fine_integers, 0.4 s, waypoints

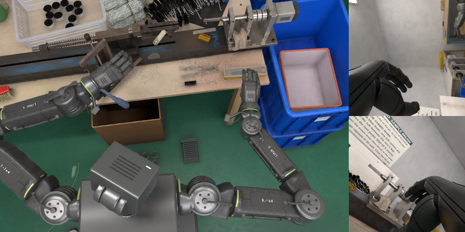R 498 -423 901, 76 -9 -64, 64 -8 77, 60, tips 13 3 104, 18 76 106, 3 75 105, -11 77 103, -24 77 91. L 486 -19 1126, 84 -38 -39, 13 84 -53, 26, tips 13 -20 104, 18 -58 105, 4 -59 105, -10 -59 102, -23 -61 92. Base. Camera -9 -175 1983, 34 2 -94, -7 -100 -4
49837,-42256,90054,17880,15776,7404,6042,1292,274,10407,1767,7606,10555,282,7547,10502,-1069,7655,10264,-2356,7717,9099,48574,-1857,112555,-1902,20247,-6671,2568,1263,-2022,10437,1805,-5831,10513,354,-5869,10498,-1048,-5918,10228,-2317,-6099,9203,0,0,0

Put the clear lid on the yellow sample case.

done
